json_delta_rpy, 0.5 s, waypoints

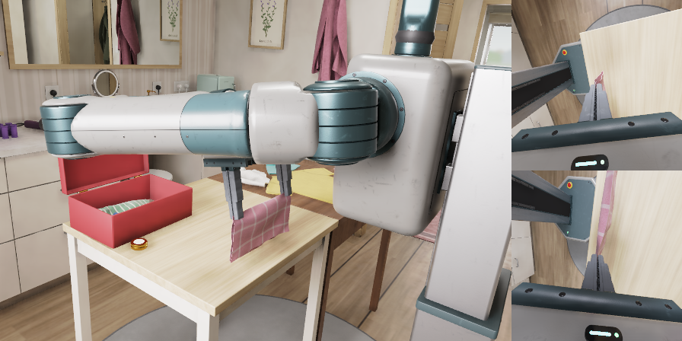R 375 -151 150, -23 0 -97, 97 0 -23, 2. L 377 69 148, -22 0 -98, 98 -1 -22, 2. Base. Camera -161 769 534, 55 -78 -30, -80 -59 7

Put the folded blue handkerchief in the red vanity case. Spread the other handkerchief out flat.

{"right": {"position": {"x": -4.6, "y": 11.6, "z": 0.6}, "rotation": {"roll": 0.1, "pitch": 0.6, "yaw": -0.1}, "grip": 0.00}, "left": {"position": {"x": -4.0, "y": 12.4, "z": 0.4}, "rotation": {"roll": 0.3, "pitch": 1.2, "yaw": 0.0}, "grip": 0.00}, "base": {"forward": -0.1, "left": 0.0, "turn_left": 0.0}}
